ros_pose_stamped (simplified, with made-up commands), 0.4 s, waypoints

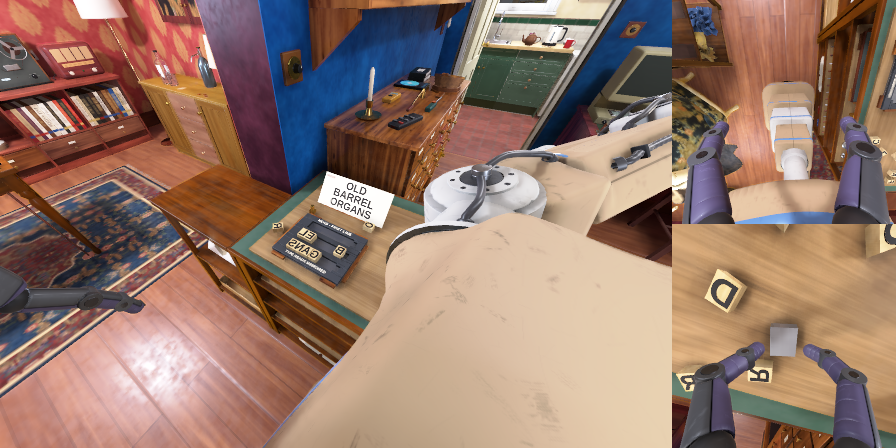R -82 -660 58, 0 0 -100, 94 34 0, 45, tips 0 -31 146, 0 31 147. L 345 30 339, 0 0 -100, 0 -100 0, 126, tips 0 75 146, 0 -74 147. Base. Head -58 45. Camera 59 -73 612, 37 -60 -71, -85 -53 0
right_pose: {position: {x: -0.0815, y: -0.6602, z: 0.0580}, orientation: {x: 0.576, y: 0.818, z: -0.001, w: 0.003}}
right_gripper: {position: 0.0451}
right_thumb: {thumb_x: 0.0000, thumb_y: -0.0311, thumb_z: 0.1461}
right_index: {index_x: 0.0000, index_y: 0.0306, index_z: 0.1468}
left_pose: {position: {x: 0.3452, y: 0.0304, z: 0.3387}, orientation: {x: -1.000, y: 0.000, z: 0.001, w: 0.001}}
left_gripper: {position: 0.1261}
left_thumb: {thumb_x: 0.0000, thumb_y: 0.0746, thumb_z: 0.1460}
left_index: {index_x: 0.0000, index_y: -0.0741, index_z: 0.1465}
base: {forward: 0.0000, left: 0.0000, turn_left: 0.000}
head: {pan: -1.013, tilt: 0.787}

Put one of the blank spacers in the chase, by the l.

right_pose: {position: {x: -0.0817, y: -0.6601, z: 0.0534}, orientation: {x: 0.576, y: 0.817, z: -0.001, w: 0.003}}
right_gripper: {position: 0.0399}
right_thumb: {thumb_x: 0.0000, thumb_y: -0.0281, thumb_z: 0.1455}
right_index: {index_x: 0.0000, index_y: 0.0261, index_z: 0.1458}
left_pose: {position: {x: 0.3450, y: 0.0303, z: 0.3387}, orientation: {x: -1.000, y: 0.000, z: 0.001, w: 0.001}}
base: {forward: -0.0002, left: 0.0000, turn_left: 0.000}
